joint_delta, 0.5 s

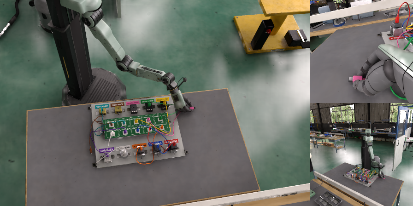R joints 5 30 78 -22 -57 84, 857 -108 816, 67 24 -71, 34 -94 0, 4, tips 22 38 149, 22 71 150, 8 52 81, -13 49 72. Torso joints 513. Base. Camera 902 -1220 2754, -13 47 -87, 92 39 8

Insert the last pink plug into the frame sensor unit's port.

R514524500515488450496t498510498i501492498m500501495r500501496
